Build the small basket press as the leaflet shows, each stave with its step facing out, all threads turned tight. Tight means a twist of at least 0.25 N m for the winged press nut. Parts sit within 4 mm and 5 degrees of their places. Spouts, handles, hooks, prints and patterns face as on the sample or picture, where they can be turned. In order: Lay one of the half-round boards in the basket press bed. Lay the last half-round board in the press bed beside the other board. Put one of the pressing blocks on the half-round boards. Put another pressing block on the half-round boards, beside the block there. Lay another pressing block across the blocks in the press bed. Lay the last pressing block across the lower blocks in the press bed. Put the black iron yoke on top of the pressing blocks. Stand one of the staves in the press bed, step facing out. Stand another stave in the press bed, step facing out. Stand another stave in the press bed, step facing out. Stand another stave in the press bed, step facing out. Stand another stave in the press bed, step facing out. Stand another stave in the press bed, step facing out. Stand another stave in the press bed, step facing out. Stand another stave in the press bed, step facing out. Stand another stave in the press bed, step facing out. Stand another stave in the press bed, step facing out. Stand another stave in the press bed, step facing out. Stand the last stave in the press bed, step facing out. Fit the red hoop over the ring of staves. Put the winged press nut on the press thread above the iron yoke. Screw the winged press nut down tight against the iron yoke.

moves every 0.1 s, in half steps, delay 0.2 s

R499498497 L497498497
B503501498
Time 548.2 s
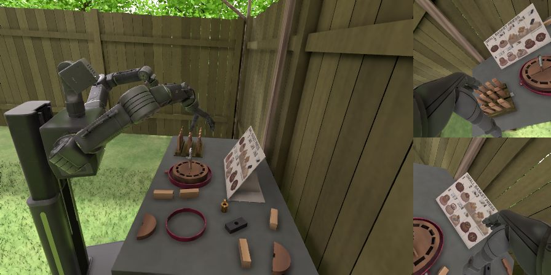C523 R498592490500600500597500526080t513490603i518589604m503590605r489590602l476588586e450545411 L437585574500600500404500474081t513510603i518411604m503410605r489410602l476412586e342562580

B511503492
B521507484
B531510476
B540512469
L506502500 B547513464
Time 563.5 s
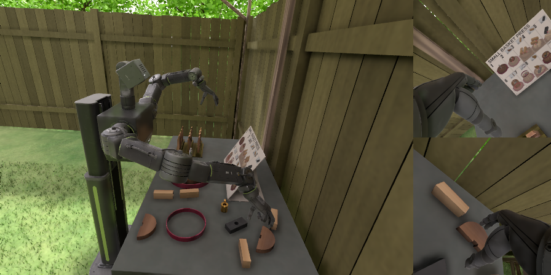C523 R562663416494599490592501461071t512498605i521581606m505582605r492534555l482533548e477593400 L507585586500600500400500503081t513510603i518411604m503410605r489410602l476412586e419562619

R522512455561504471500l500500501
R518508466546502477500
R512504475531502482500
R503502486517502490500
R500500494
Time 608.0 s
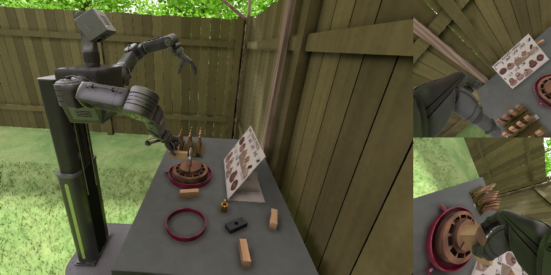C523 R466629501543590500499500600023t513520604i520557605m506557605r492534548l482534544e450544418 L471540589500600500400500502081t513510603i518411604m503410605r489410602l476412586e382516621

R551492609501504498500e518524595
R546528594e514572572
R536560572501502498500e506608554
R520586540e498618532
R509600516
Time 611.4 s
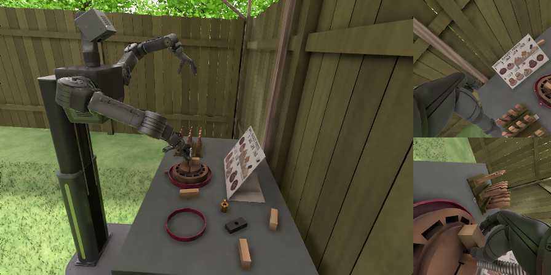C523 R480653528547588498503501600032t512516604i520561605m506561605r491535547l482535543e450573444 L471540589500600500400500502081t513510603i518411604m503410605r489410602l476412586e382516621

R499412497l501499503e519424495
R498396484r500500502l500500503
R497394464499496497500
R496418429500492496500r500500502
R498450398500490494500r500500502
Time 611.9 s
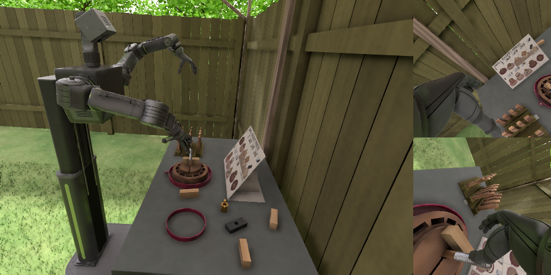C523 R480638528547588498503501600045t512510604i520568605m506568605r491534553l482533549e454560441 L471540589500600500400500502081t513510603i518411604m503410605r489410602l476412586e382516621

R499488379500488494500
R499516374500488494500
R497548383500488494500
R497572395500490494500
R497586406500492494500
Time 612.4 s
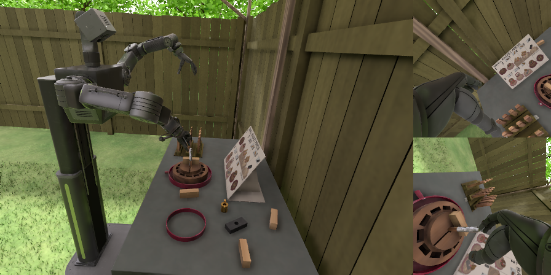C523 R480628507551586502495501600045t512510604i520568605m506568605r491534555l482533550e451551420 L471540589500600500400500502081t513510603i518411604m503410605r489410602l476412586e382516621

R497594410500492494500
R496598412500492494500
R495596416500492496500
R496588423500492496500
R497574436501494496500
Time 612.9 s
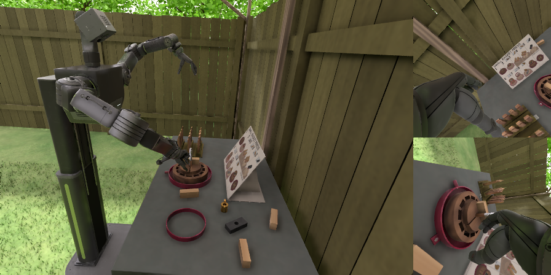C523 R480646486555584506488501599045t512510604i520568605m506568605r491534555l482533550e441564404 L471540589500600500400500502081t513510603i518411604m503410605r489410602l476412586e382516621

R497554454501496496500
R497534469
R498516484
R499506493
R499500497
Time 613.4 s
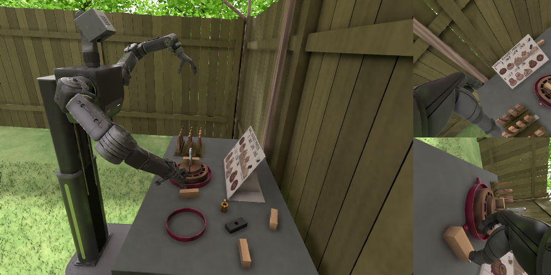C523 R480661473557582509484500599045t512510604i520568605m506568605r491534555l482533550e433575399 L471540589500600500400500502081t513510603i518411604m503410605r489410602l476412586e382516621

hold
hold
R500512500500498500500t500505500i500496500m500495500
R500528500i500498500m500498500
R500540500t500502500
R498544499t500504500i500495500m500495500
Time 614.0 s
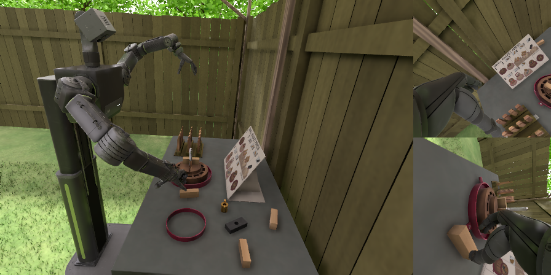C523 R480663473557582509483500599042t512512604i520566605m506566605r491534555l482533550e432576399 L471540589500600500400500502081t513510603i518411604m503410605r489410602l476412586e382516621

R498540499t500504500m500495500
R496530499
R497518497t500504500i500496500m500495500
Rt500504500i500496500m500496500
Rt500504500i500496500m500495500
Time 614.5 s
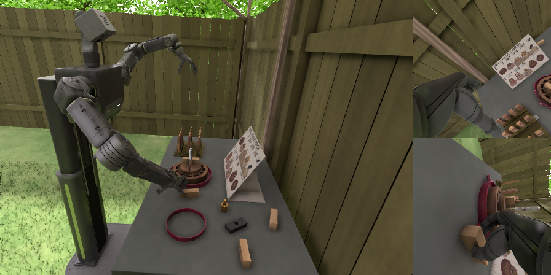C523 R480672473556582509483500599031t513517604i520561605m506561605r491534555l482533550e431583402 L471540589500600500400500502081t513510603i518411604m503410605r489410602l476412586e382516621

Rt500504500i500496500m500495500
Rt500499500i500496500m500501500
Rt500503499i500499500m500499499
Rt501509498i500499499m500497498r500500499l501500499
R498496499t501514497i499497499m499494498r500500497l501500498
R498484499
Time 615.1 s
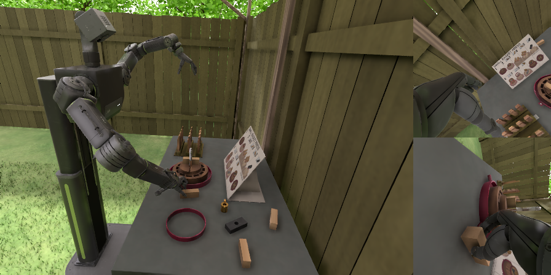C523 R480673472556582509483500599026t512518605i520556605m506558605r491534555l482533550e430584402 L471540589500600500400500502081t513510603i518411604m503410605r489410602l476412586e382516621

R500468500i499495499l501500498
R499442504i500494499r500500498l501500498
R497420507502502501500m500494498r500500498
R496402520502504501500r500500498l500500498
R497392535500504500500
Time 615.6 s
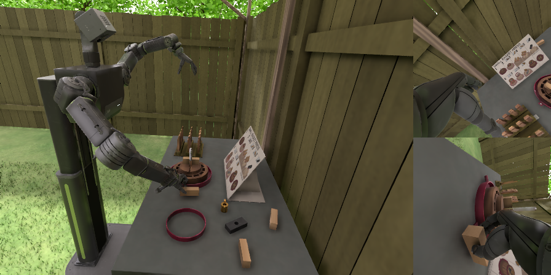C523 R480668473557582509483501599023t513521604i519557605m505557605r491534552l483533547e432580401 L471540589500600500400500502081t513510603i518411604m503410605r489410602l476412586e382516621

R495390550500506500500r500500498l500500498
R495390561500508500500
R493392566500510500500e537430526
R494394569500510500500r500501498l500501499e538432535
R494400575500510500500e539438543
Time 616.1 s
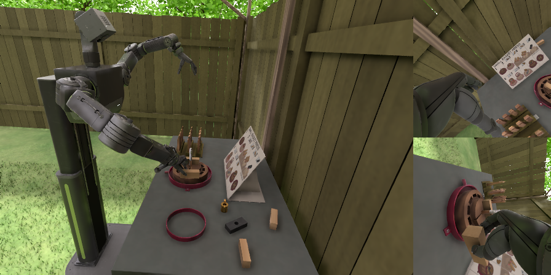C523 R480645481557582507487500599023t513521604i520557605m505557605r492534550l482533545e438564399 L471540589500600500400500502081t513510603i518411604m503410605r489410602l476412586e382516621

R493410581502512501500e539450554
R493434594502514501500e541476570
R491468602501514498500r500501499l500501499e541504585
R493518588501512498500
R494560562501510498500
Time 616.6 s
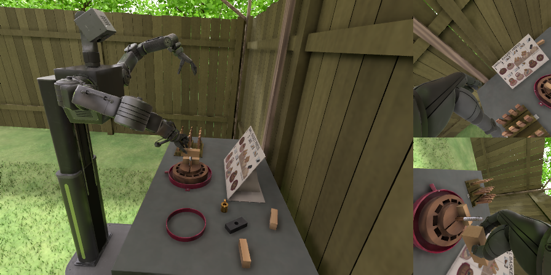C523 R479624498557582502497500600023t513521604i520557605m505557605r492535548l482534544e446551410 L471540589500600500400500502081t513510603i518411604m503410605r489410602l476412586e382516621

R496588531
R496598509
R496596499
R495586496
R494566498
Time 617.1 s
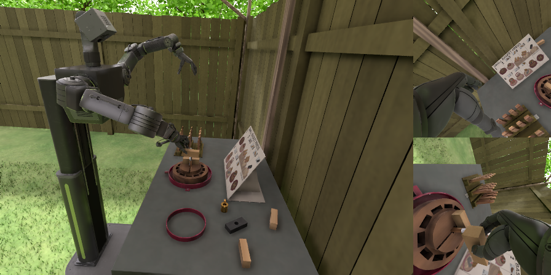C523 R478636512557582498503500600023t513521604i520557605m505557605r492535547l482535543e449565423 L471540589500600500400500502081t513510603i518411604m503410605r489410602l476412586e382516621

R496544499
hold
R497508497
hold
hold
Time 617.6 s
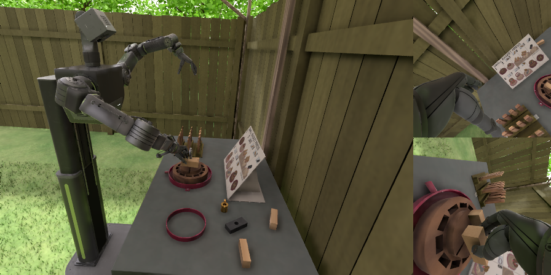C523 R478650512557582498503500600023t513521604i520557605m505557605r492535547l482535543e446576425 L471540589500600500400500502081t513510603i518411604m503410605r489410602l476412586e382516621

hold
R499508504501498498500
R497516507500498494500e497516512
R496522509501498492500
R497522507501498492500
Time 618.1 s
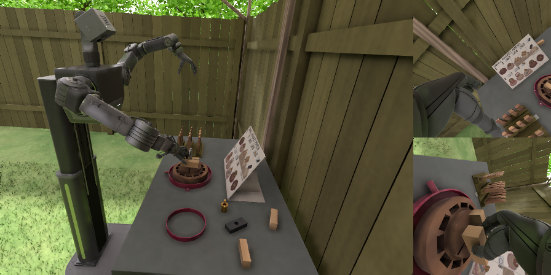C523 R478650512558582499503500600023t513521604i520557605m505557605r492535547l482535543e446577425 L471540589500600500400500502081t513510603i518411604m503410605r489410602l476412586e382516621

R499520504
R497514501
R498508499
Rt499511497i499494498m500494498r500501500
hold
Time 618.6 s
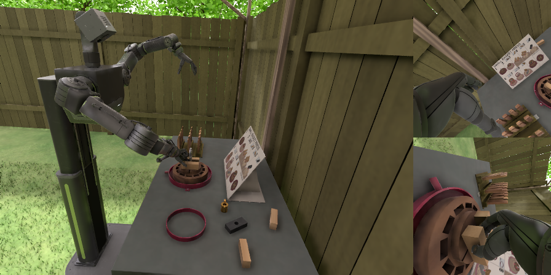C523 R478655514561579500501499600023t513521604i520557605m505557605r492535547l482535543e444581427 L471540589500600500400500502081t513510603i518411604m503410605r489410602l476412586e382516621

hold
R498500499t501506499i500497499m500497499
R498498499t501500500i500500501m500501500r500499500
R498496499t500499500i500501500
Rt500499500i500502500m500502500
R499496497t500498500i500503500m500502500
R499494497t500498500i500503500m500503500
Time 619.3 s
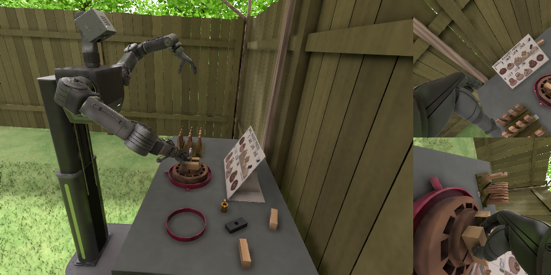C523 R478655514561579500501499600026t512519604i520558605m505558605r492535547l482535543e444582427 L471540589500600500400500502081t513510603i518411604m503410605r489410602l476412586e382516621

R497486497t500496500i500504500m500504500
R496476499t500497500r500500503l500499503
R498462499t501498500r500499503
R499446497i500501500m500501500r500499506l501498505
R499424497l500500503
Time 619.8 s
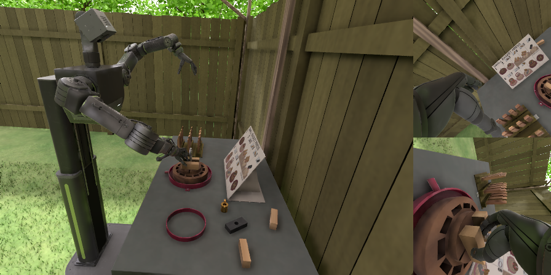C523 R478653514561579500501499600034t512515604i520563605m505563605r492535548l482534544e445580426 L471540589500600500400500502081t513510603i518411604m503410605r489410602l476412586e382516621

R499402497e524424488
R499384497r500500502l500500501e526406489
R496374499r500500502l501499502
R496382499
R496396499l500500501
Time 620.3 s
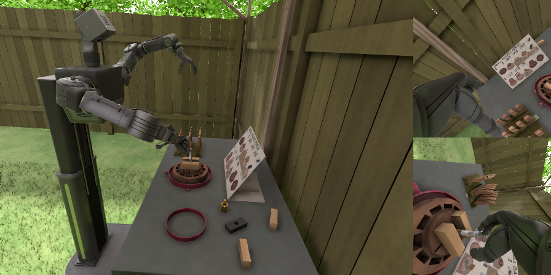C523 R478633514561579500501499600035t513515604i520563605m505563605r492534554l482534548e449567423 L471540589500600500400500502081t513510603i518411604m503410605r489410602l476412586e382516621

R499424497l500500501
R499450497
R499474497
hold
hold
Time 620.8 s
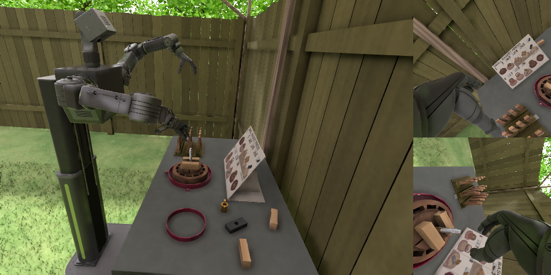C523 R478615514561579500501499600035t513515604i520563605m505563605r492534555l482533550e451551421 L471540589500600500400500502081t513510603i518411604m503410605r489410602l476412586e382516621

hold
hold
B504499500
B512497500
B521496500
R506502496 B529494499
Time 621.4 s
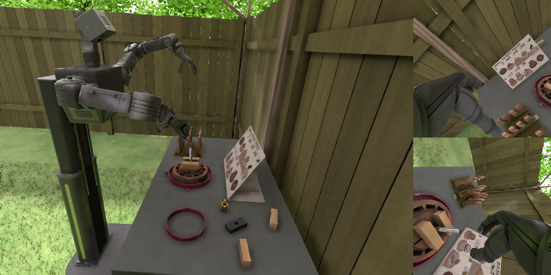C523 R478614513561579500501499600035t513515604i520563605m505563605r492534555l482533550e451550421 L471539589500600500400500502081t513510603i518411604m503410605r489410602l476412586e382516621

B537492499
B543491499
B547490499
B551489499
B553489499
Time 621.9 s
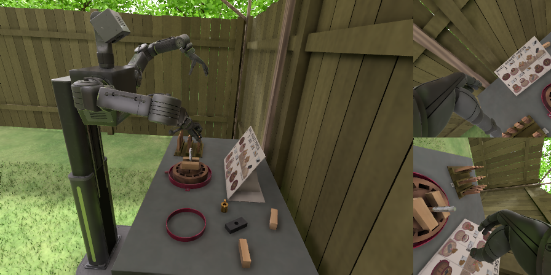C523 R498614508561579500502499600035t513515604i520563605m505563605r492534555l482533550e468550417 L491540584500600500400500503081t513510603i518411604m503410605r489410602l476412586e400516617

B554489499
B553489499
B552489499
B548489499
B544491500
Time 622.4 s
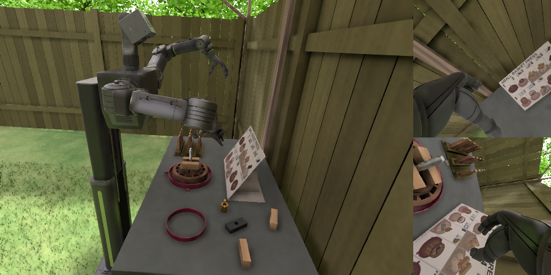C523 R527614501561579499502499600035t513515604i520563605m505563605r492534555l482533550e497550410 L521540577500600500400500503081t513510603i518411604m503410605r489410602l476412586e429516610

B538492500
B531493499
B523495499
B514497500
B506499500
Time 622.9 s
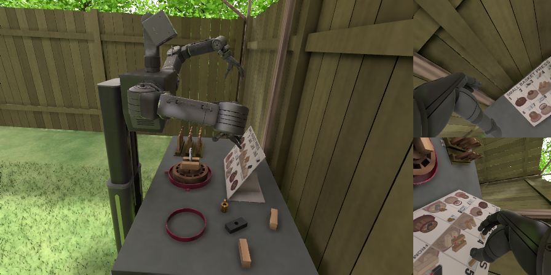C523 R548614496561579499502499600035t513515604i520563605m505563605r492534555l482533550e519550404 L542540571500600500400500503081t513510603i518411604m503410605r489410602l476412586e451517604

hold
hold
hold
hold
hold
